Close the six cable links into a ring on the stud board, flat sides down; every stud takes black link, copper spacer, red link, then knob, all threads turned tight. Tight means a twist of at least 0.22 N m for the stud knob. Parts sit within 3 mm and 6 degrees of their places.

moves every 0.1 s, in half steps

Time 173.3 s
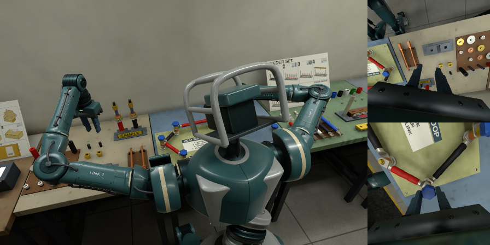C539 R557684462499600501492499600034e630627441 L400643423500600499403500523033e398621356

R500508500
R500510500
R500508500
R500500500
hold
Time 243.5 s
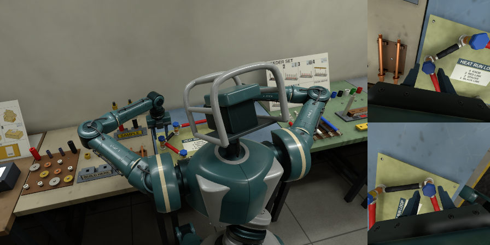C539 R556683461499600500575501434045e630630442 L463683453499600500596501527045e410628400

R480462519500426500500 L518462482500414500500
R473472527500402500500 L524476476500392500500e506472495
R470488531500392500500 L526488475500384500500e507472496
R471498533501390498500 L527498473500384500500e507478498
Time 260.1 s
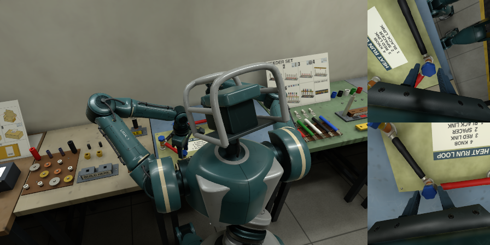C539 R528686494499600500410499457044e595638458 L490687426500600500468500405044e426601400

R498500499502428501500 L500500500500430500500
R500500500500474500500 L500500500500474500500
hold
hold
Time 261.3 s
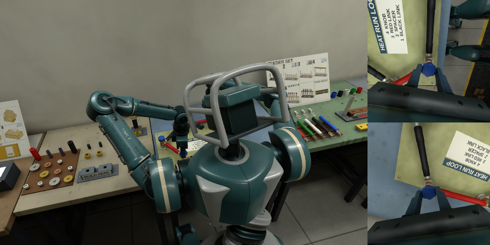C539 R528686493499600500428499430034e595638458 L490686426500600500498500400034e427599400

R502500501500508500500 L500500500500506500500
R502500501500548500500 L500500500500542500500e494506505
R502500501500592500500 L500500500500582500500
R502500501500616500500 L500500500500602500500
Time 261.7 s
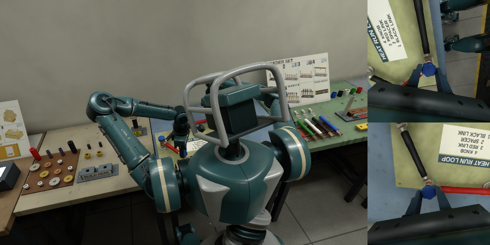C539 R528686493499600500409499458034e595637458 L490686426500600500469500405034e426600401

R500500500500620500500 L500500500500604500500e484528510
R502500501500620500500 L500500500500604500500
R502500501500618500500 L500500500500606500500
R502500501500618500500 L500500500500606500500e489524507
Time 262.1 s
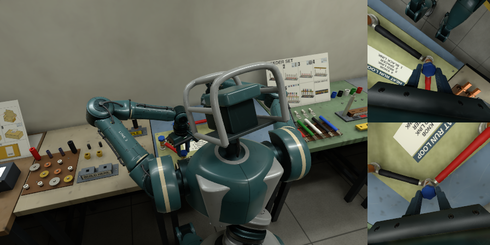C539 R528686493499600500409499542034e595637458 L490686426500600500411500454034e422607403

R500500500500618500500 L500500500500604500500
R500500500500618500500 L501500498500604500500
R500500500500618500500 L501500498500606500500e492520506
R502500501500620500500 L499500498500606500500
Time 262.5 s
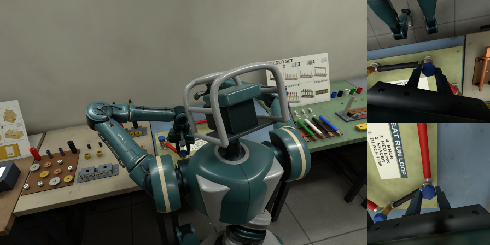C539 R528686493499600500473500596034e595637458 L490687426500600500404500528034e420612404

R502500501500620500500 L498502499500606500500
R500500500500620500500 L498500499500606500500e494518505
R500500500500618500500 L498500499499606502500
R500500500500618500500 L498500499499604502500
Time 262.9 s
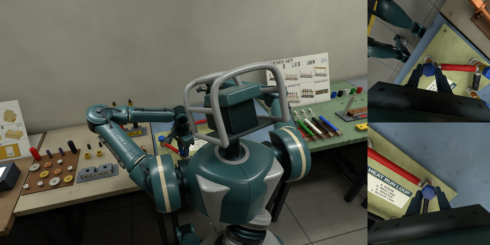C539 R528686493499600500556501583034e595636458 L490687426500600500452500587034e419616406

R502500501500618500500 L498502499500604500500e494518505
R502500501500618500500 L498502499500606500500
R500500500500618500500 L498502499499606502500
R500500500500620500500e501488498 L498502499499606502500e496516505
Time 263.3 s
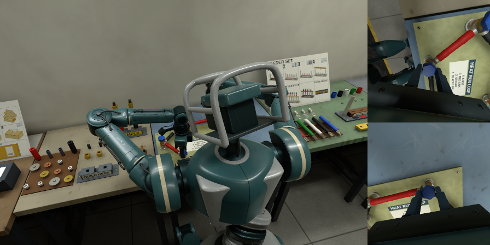C539 R528686493499600500599501511034e595635458 L490687426500600500526500596034e418620407

R500500500500618500500 L498502499500604500500
R502500501500618500500 L498502499500606500500
R502500501500618500500 L498502499500606500500e497514503
R502500501500620500500 L498502499500606500500
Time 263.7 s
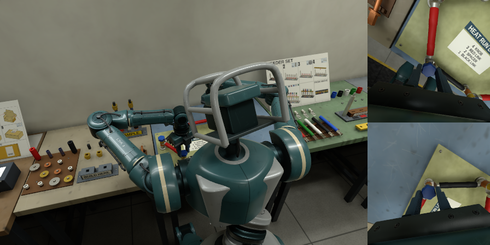C539 R528686493499600500572501431034e595633458 L490687426500600500586500551034e417624408

R502500501500612500500 L498502499500598500500
R500500500500572500500 L498502499500562500500
L498502499500524500500
hold
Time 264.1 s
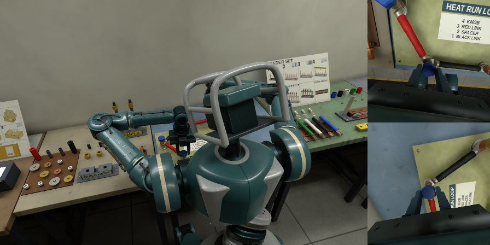C539 R528686493499600500527500404034e595632458 L490687426500600500600500506034e417626408

hold
L500500500500500500500
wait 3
R502500501500500500510 L500500500500500500510
hold
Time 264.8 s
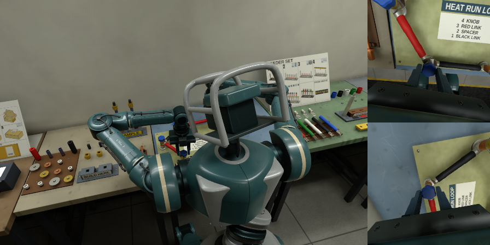C539 R528686493499600500527500404040e595632458 L490687426500600500600500505040e417626408

hold
hold
R498500499500496500500 L500500500500496500500
R498500499500460500500 L500500500500466500500
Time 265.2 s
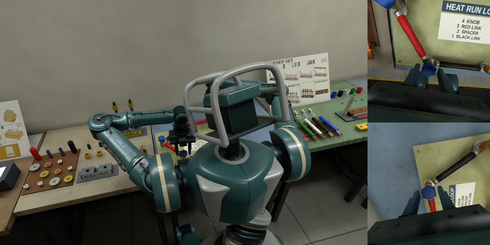C539 R528686493499600500531500405044e596632458 L490687426500600500600500509044e417626408

R500500500500416500500 L498500499500430500500
R500500500500390500500 L498500499500410500500
R500500500500382500500 L500502500500406500500e505484497
R500500500500380500500 L500502500500406500500
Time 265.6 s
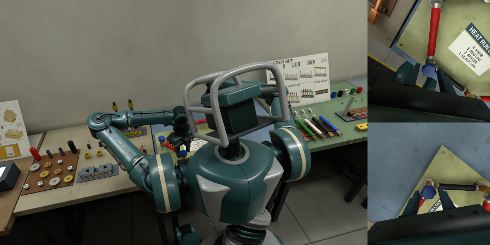C539 R528686493499600500590501456044e596634458 L490687426500600500574500567044e417624408

R500500500500380500500 L500500500500406500500
R500502500500380500500 L500500500500404500500e502482494
R499500502500382500500 L500500500500404500500
R500500500500380500500 L500498500500404500500
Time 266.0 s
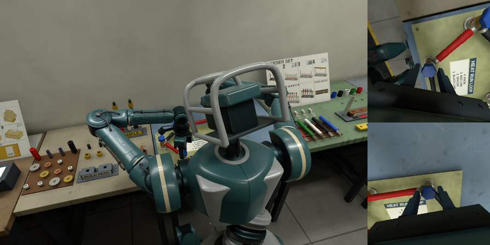C539 R528686494499600500592501540044e595635458 L490687426500600500513500599044e418621407

R500500500500380500500 L502500501500406500500
R500500500500380500500 L500500500500406500500e507480496
R500500500500382500500 L500500500500406500500
R500500500500382500500 L500498500500404500500
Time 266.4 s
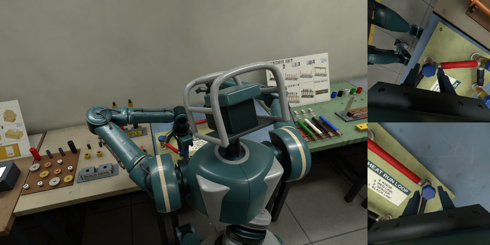C539 R528687493499600500527500596044e595637458 L490687426500600500447500585044e418617406

R500500500500382500500 L500500500500404500500
R500500500500382500500 L500500500500406500500e508478494
R500500500500380500500 L500500500500406500500
R500500500500380500500e502496499 L500500500500404500500
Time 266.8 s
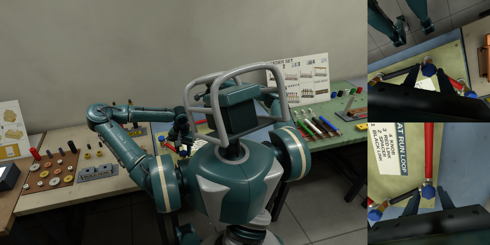C539 R528687493499600500444499583044e595638458 L490687426500600500405500531044e420613405

R500500500500382500500 L500500500500404500500
R500500500500380500500 L500500500500406500500
R500500500500380500500 L502500501500406500500e508478494
R500500500500382500500 L500500500500406500500
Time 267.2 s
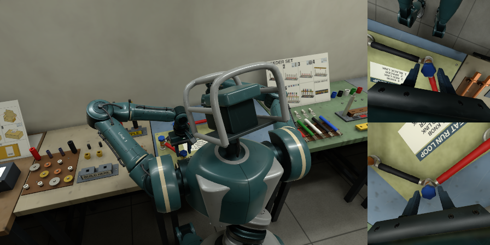C539 R528686493499600500401499510044e596638458 L490687426500600500407499462044e421609404

R500500500501382498500 L500498500501404498500
R500500500501380498500 L500500500501404498500e511476491
R500500500498384499500 L500500500500408500500
R500500500498420499500 L500500500500438500500
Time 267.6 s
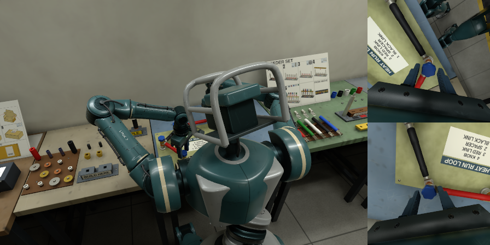C539 R528687494499600500425499434044e595638458 L490687426500600500450500413044e424604402

R500500500500466500500 L500500500500474500500
L500500500
R500500500
R500500500500502500478 L500500500500500500478
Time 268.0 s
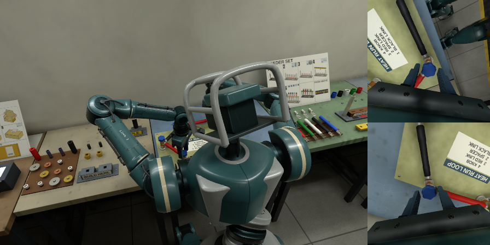C539 R528687493499600500430499428044e595639458 L490687426500600500455500410044e424604402

L500500500
R500500500500500500500
hold
R500500500500502500500 L500500500500504500500
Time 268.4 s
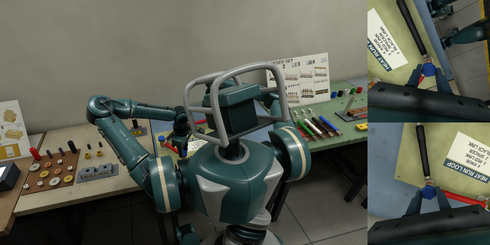C539 R528687493499600500430499428034e595639458 L490687426500600500455500410034e424604402

R500500500500536500500 L500500500500538500500
R500500500500580500500 L500500500500580500500e490518505
R500500500500606500500 L500500500500604500500
R500500500500610500500 L500500500500610500500
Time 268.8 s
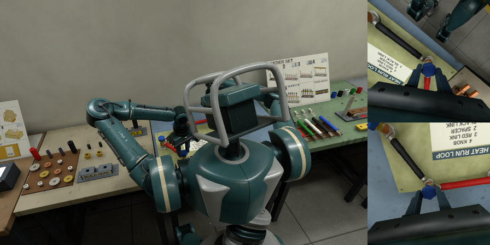C539 R528687493499600500402499479034e595638458 L490687426500600500413500450034e422607403

R500500500500610500500 L500500500500610500500e491524508
R500500500500610500500 L500500500500610500500
R500500500500612500500 L500500500500612500500
R500500500500612500500e501490498 L500500500500612500500e494520507
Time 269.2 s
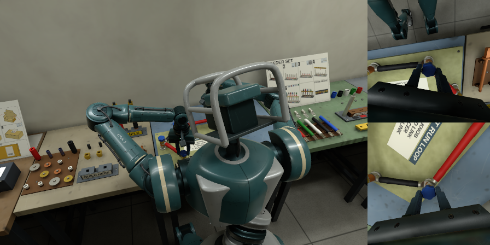C539 R528687493499600500417499556034e595638458 L490687426500600500404500528034e420613405

R500500500500612500500 L498500499500612500500
R500500500500612500500 L498500499500610500500
R500500500500612500500 L498500499500610500500e494518505
R500500500500612500500 L498500499500612500500
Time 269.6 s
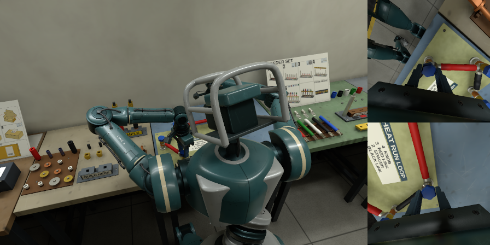C539 R528687493499600500484500599034e595637458 L490687426500600500455500589034e419617406

R500500500500612500500 L498500499500612500500
R500500500500610500500 L498500499500610500500e498520506
R500500500500612500500 L498500499500612500500
R500500500500612500500 L498500499500612500500e497514503
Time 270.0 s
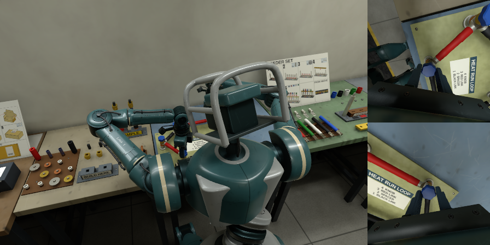C539 R528687493499600500561501579034e595636458 L490687426500600500534500594034e418621407

R500500500500612500500 L498500499500612500500
R500500500500610500500 L498500499500610500500
R500500500500612500500 L498500499500610500500e498512501
R500500500500612500500 L498500499500612500500
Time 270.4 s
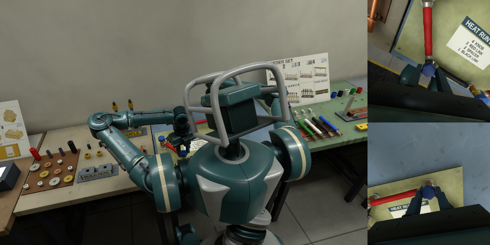C539 R528687493499600500600501510034e596635458 L490687426500600500592500540034e417625408

R500500500500612500500 L498500499500612500500
R500500500500608500500 L498500499500610500500e497516503
R500500500500588500500 L498500499500588500500
R500500500500562500500 L498500499500562500500
